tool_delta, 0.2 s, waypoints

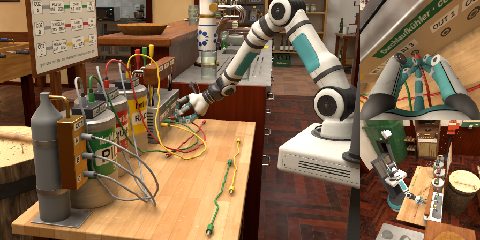R -10 472 1730, -79 59 17, 58 81 -12, 8, tips 0 -12 142, 12 -5 145, 10 7 144, -9 7 144, -12 -4 144. Base. Camera 547, 0 27 96, 100 0 0

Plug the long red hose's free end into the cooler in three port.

R500500500500500500492t500505497i484507489m488489490r512489490l517506489
